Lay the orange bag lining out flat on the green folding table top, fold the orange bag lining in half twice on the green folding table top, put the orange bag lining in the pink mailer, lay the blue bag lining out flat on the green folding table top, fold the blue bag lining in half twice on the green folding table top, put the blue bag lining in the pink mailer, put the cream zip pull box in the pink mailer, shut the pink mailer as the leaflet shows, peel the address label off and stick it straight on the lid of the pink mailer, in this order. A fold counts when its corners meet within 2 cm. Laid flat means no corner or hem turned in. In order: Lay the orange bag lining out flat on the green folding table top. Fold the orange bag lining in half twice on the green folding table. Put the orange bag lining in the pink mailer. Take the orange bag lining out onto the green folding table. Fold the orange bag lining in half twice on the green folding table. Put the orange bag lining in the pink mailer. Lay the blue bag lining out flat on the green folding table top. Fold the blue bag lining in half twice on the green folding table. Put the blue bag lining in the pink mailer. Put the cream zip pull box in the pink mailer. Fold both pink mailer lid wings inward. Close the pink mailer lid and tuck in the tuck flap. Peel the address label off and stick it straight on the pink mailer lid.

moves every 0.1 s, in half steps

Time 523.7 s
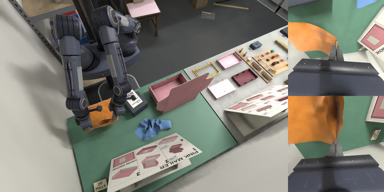C563 R419709302499596473543476413003e423598375 L452708317467586460543476413002e455604397

L500498502
hold
R500498502498500500500
hold
hold
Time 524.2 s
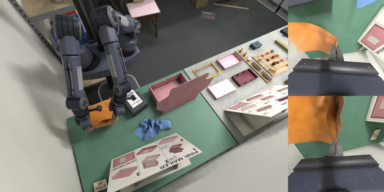C563 R419709302499596472543475413003e423597375 L451708317467586460543476413002e455604397

hold
hold
hold
hold
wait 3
Le525496498
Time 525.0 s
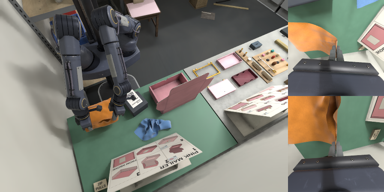C563 R419709302499596472543475413003e423597375 L451708317467586460543476413002e455604397

Le543492496
L502500502e549492497
R499496506 L499498508e546490501
R490490523494500497500 L490492525494500499500e538480514
R482484542491500495500 L482484542488500496500e528468530
